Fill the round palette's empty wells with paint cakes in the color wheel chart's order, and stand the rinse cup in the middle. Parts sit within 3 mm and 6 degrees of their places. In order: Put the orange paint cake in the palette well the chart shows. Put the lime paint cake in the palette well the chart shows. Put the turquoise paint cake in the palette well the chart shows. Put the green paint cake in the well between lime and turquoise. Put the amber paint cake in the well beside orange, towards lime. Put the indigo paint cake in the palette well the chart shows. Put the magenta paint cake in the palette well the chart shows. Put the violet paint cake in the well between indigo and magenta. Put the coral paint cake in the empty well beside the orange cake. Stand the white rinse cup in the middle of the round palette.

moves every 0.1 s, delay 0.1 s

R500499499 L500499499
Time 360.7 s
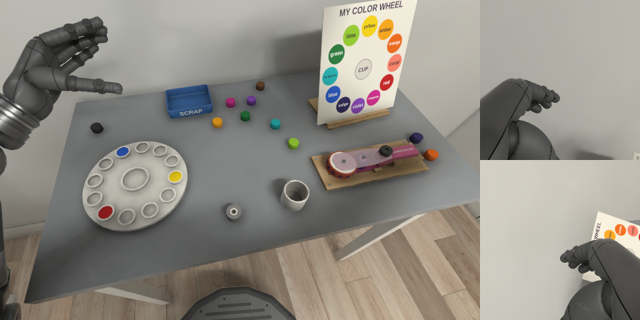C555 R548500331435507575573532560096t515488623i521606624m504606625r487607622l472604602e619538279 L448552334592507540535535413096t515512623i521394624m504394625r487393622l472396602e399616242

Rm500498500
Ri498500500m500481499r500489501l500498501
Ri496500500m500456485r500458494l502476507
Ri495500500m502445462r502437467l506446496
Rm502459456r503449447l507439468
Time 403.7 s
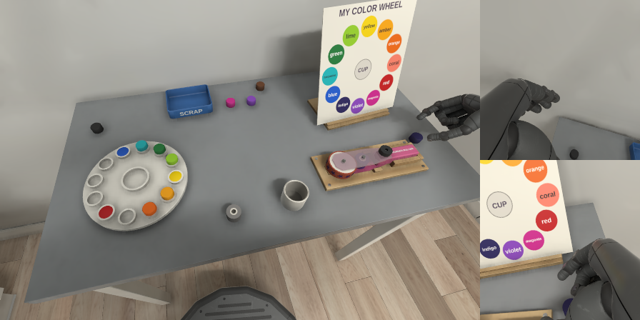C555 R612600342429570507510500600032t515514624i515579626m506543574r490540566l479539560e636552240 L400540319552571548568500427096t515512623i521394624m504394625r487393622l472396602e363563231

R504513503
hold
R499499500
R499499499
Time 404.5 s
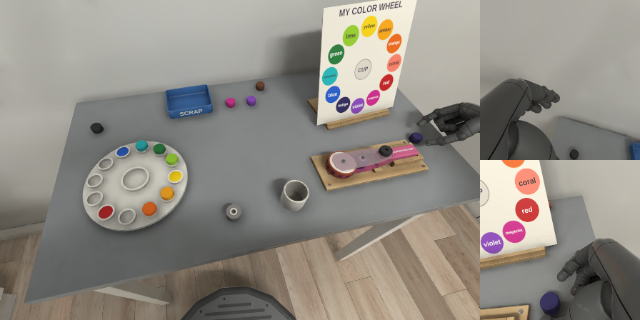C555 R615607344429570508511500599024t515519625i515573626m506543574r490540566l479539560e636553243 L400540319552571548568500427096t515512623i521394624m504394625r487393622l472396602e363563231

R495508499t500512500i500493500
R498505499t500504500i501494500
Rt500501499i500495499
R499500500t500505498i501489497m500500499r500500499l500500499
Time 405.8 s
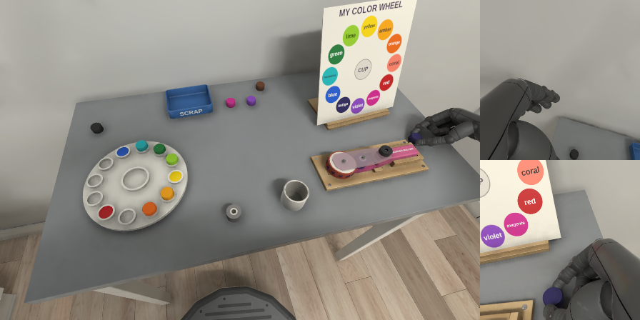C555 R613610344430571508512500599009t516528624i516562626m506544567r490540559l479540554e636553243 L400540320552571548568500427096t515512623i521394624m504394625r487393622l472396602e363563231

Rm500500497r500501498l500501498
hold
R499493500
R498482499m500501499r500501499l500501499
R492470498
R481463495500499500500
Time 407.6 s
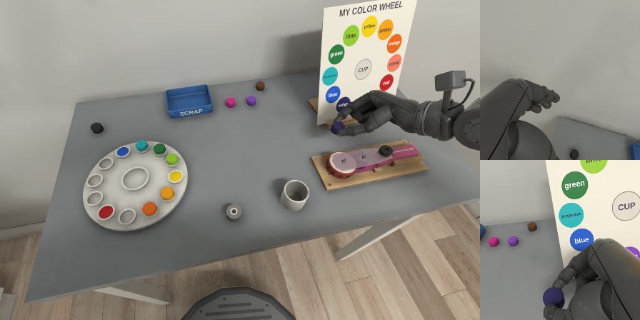C555 R553593336429571503504500600010t515528624i516562626m506545562r490543556l478542551e635553249 L400540319552571548568500427096t515512623i521394624m504394625r487393622l472396602e363563231

R444501495
R444500495500499500500
R444500495
R444501495e472513545
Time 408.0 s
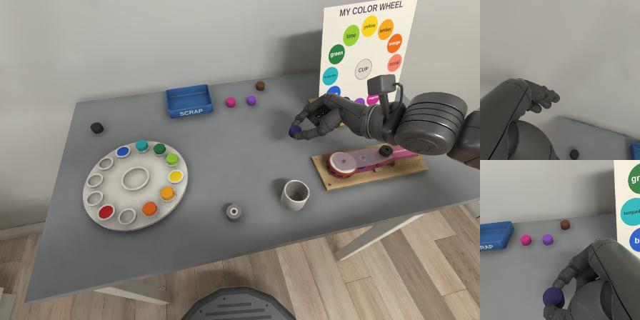C555 R530593334429571501502500600010t515528624i516562626m506545562r490543556l478542551e629558265 L400540319552571548568500427096t515512623i521394624m504394625r487393622l472396602e363563231

R445501495500499500500
R444500494t503515496
R445501494500499500500
R445501494e454513538
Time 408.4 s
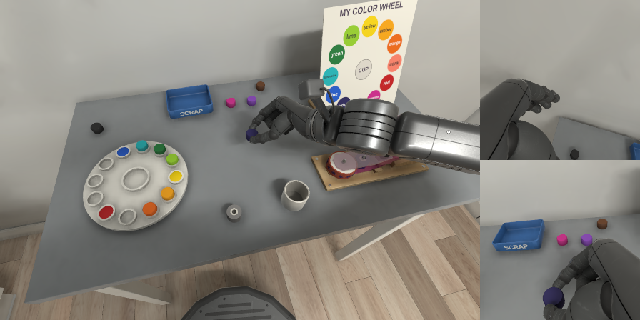C555 R506594332430571500500500600010t515528624i516562626m506545562r490543556l478542551e615564283 L400540319552571548568500427096t515512623i521394624m504394625r487393622l472396602e364563231

R445502494500499501500e451511535
R445501493e449510531
R445502493500499500500e446511527
R445502493e444509522
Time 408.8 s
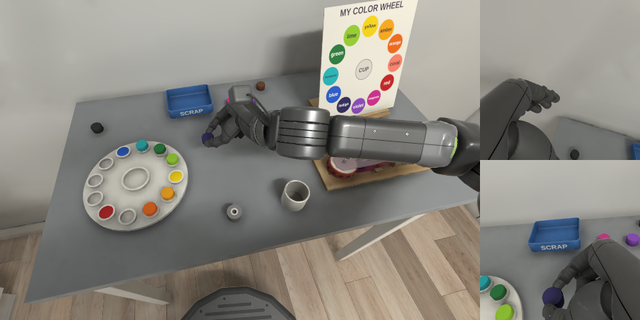C555 R482595330429571499499500600010t516528624i516562626m506545562r490543556l478542551e596569298 L400540319552571548568500427096t515512623i521394624m504394625r487393622l472396602e364563231

R445504494500498500500e444508518
R445503494e444507514
R445504493e443506510
R445504493501499500500e444505505
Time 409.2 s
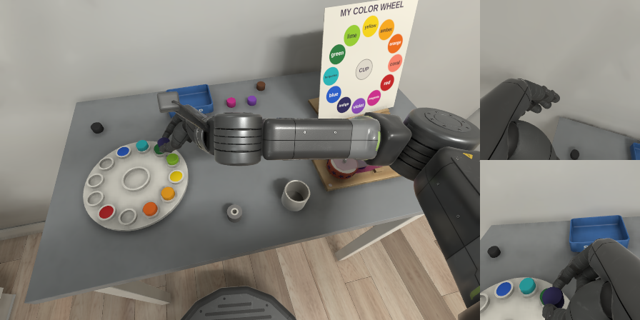C555 R459597327430571497497501600010t516528624i516562626m506545562r490543556l478542551e573572306 L400540319552571548568500427096t515512623i521394624m504394625r487393622l472396602e364563230

R446506493501498500500e445504501
R447508493e447505497
R455509493500499501500e454505494
R468510495e467506494
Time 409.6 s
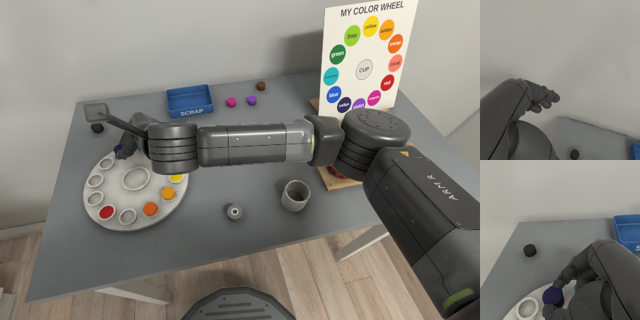C555 R436600325430571496495500600010t516528624i516562626m506545562r490543556l478542551e550574307 L401540319552571548568500427096t515512623i521394624m504394625r487393622l472396602e364563231

R482508497
hold
hold
R502499499
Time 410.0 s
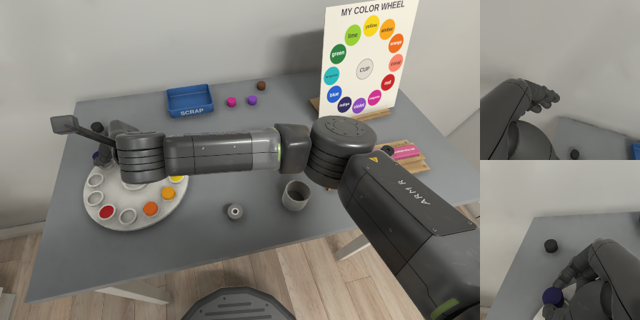C555 R426603323429571496494500600010t516528624i516562626m506545562r490543556l478542551e541576305 L401540319552571548568500427096t515512623i521394624m504394625r487393622l472396602e364562230

Rt500515496
R502499499
R504498498
R506499497
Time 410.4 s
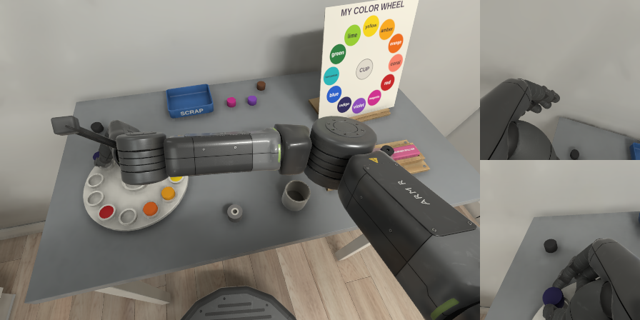C555 R427604323429571496494500600010t515528624i516562626m506545562r490543556l478542551e541576305 L401540319552571548568500427096t515512623i521394624m504394625r487393622l472396602e364562230

R504500497
R502502498
R501503499
R501504500
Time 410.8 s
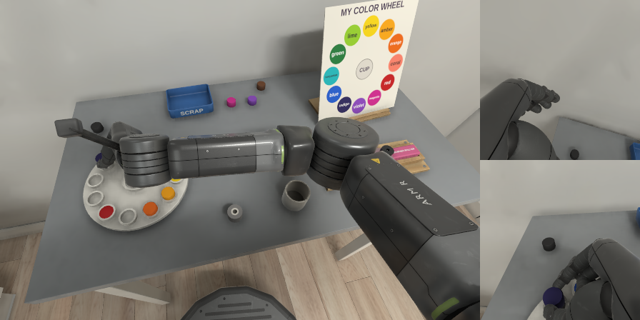C555 R428604323429571496494500600010t515528624i516562626m506545562r490543556l478542551e542577305 L401540319552571548568500427096t515512623i521394624m504394625r487393622l472396602e364562230

R501505500
R501505499
R502503499
hold
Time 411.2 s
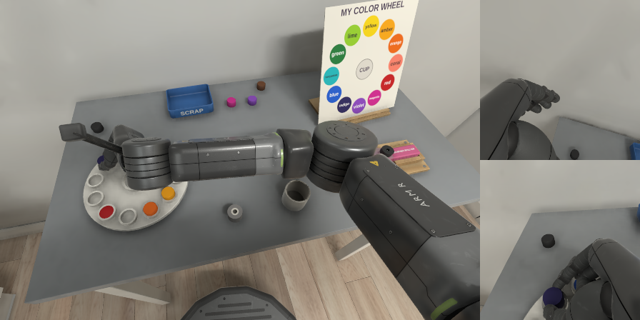C555 R428606323429571496494500600010t515528624i516562626m506545562r490543556l478542551e542578305 L401540319552571548568500427096t515512623i521394624m504394625r487393622l472396602e364562230

Rt502515496
hold
hold
hold
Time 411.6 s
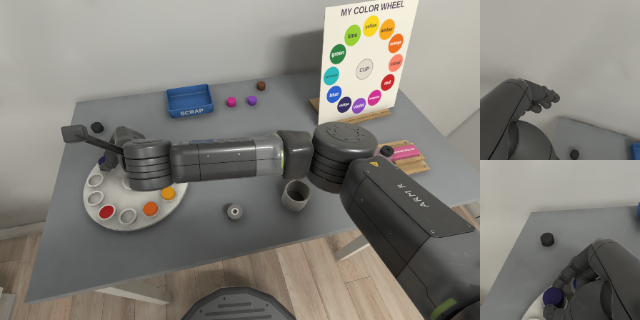C555 R428607323429571496494500600010t516528624i516562626m506545562r490543556l478542551e542579305 L401540319552571548568500427096t515512623i521394624m504394625r487393622l472396602e364562230

hold
R502498499
hold
hold
hold
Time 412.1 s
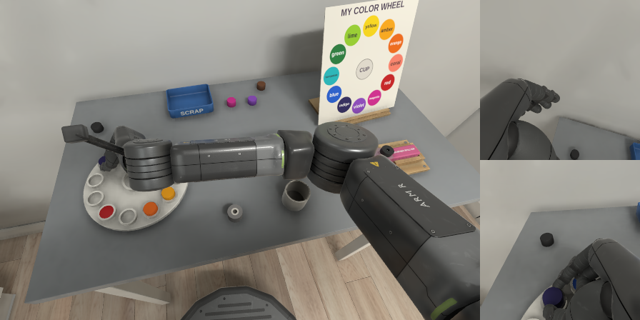C555 R428607323429571496494500600010t516528624i516562626m506545562r490543556l478542551e543579305 L401540319552571548568500427096t515512623i521394624m504394625r487393622l472396602e364562230

Rt501509498i500491497
Rt500502500i500498500
Rt500499500i500501500
R501499499500501500500t500499500i501501500
R501498499t500498500i500502500
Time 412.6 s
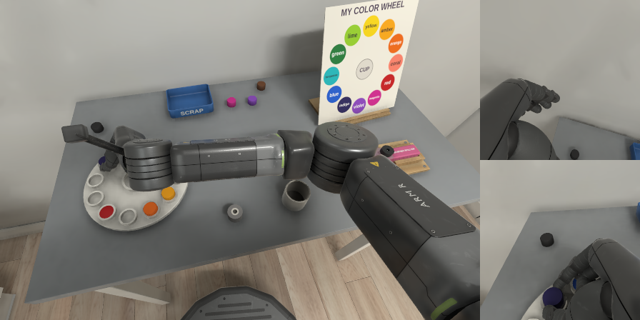C555 R428607323429571496494500600012t516527625i516563626m506545562r490543556l478542551e543579305 L401540319552571548568500427096t515512623i521394624m504394625r487393622l472396602e364562230

R502496499500501500500t500498500i500502500
R506489502500502500500t500493500i500509500m500499503r500498502l500499502
R512482507500504500500t500488500i500513500m500498505r500499504l500499503e505488504
R524476515500510499500t499490500i499512500m500500506r500498507l501498505e510485506
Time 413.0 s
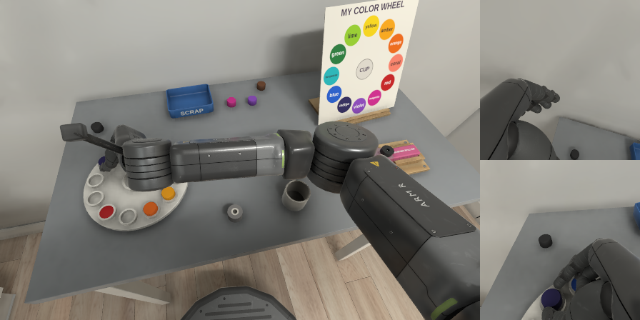C555 R429604323429571498497500600020t516522625i516569626m506545564r490542557l478542552e544577306 L401540319552571548568500427096t515512623i521394624m504394625r487393622l472396602e364562230

R535475523500515499500t499495500m500500506l501499503e515486506
R542478528500517499500t500499500m500500506r500500504l501498504e520490506
R544482529500516499500m500499505r500500502e523491505
R545486530500515499500r500500502l501499503e525493503
